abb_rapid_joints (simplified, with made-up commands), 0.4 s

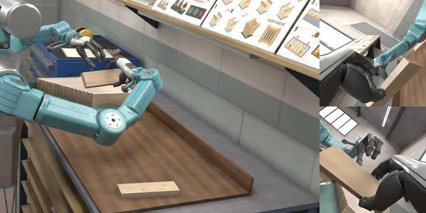R joints 82 17 -49 74 135 -64 -62, 521 58 214, -19 76 -62, -15 60 79, 51, tips 15 13 124, 21 80 125, 4 80 125. L joints 107 66 -71 133 88 -30 3, 463 87 261, 47 -48 -74, -19 76 -62, 40, tips 15 -19 124, 21 -74 125, 4 -75 125. Torso joints 204. Base. Camera -123 -1660 696, 43 85 -31, 90 -42 10
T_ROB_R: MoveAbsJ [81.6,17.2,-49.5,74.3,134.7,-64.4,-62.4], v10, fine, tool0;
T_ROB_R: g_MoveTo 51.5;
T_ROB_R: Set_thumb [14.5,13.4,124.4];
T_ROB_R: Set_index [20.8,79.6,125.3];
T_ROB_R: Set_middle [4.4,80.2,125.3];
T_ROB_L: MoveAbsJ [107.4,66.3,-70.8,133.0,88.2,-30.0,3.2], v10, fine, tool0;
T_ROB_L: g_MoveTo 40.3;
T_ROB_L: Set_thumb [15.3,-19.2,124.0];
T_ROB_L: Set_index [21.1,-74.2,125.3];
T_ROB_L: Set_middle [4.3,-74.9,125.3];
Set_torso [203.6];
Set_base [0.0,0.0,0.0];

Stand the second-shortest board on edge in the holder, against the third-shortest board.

T_ROB_R: MoveAbsJ [81.6,17.2,-49.5,74.4,134.7,-64.4,-62.3], v10, fine, tool0;
T_ROB_R: g_MoveTo 36.6;
T_ROB_R: Set_thumb [19.5,54.4,112.4];
T_ROB_R: Set_index [20.6,53.9,120.0];
T_ROB_R: Set_middle [3.9,65.1,122.0];
T_ROB_L: MoveAbsJ [103.0,62.7,-73.0,134.2,74.4,-27.9,11.0], v100, fine, tool0;
T_ROB_L: g_MoveTo 27.3;
T_ROB_L: Set_thumb [15.4,-25.0,124.0];
T_ROB_L: Set_index [21.1,-65.9,125.3];
T_ROB_L: Set_middle [4.3,-66.6,125.3];
Set_base [0.1,0.0,0.0];
